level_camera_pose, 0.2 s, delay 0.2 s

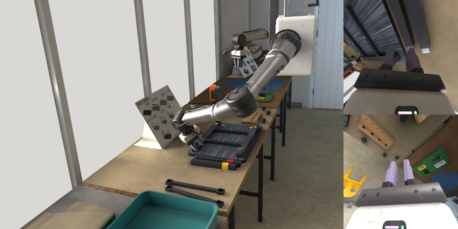R 424 408 2152, 0 100 0, -46 0 89, 16. L 77 660 1454, 41 88 25, -78 48 -40, 29. Base. Camera 754, -2 32 95, 100 8 0
R606602788500600500454500589016 L519665614541588525422548460029 B500500500

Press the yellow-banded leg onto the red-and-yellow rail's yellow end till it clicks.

L522670607541591497446522419029
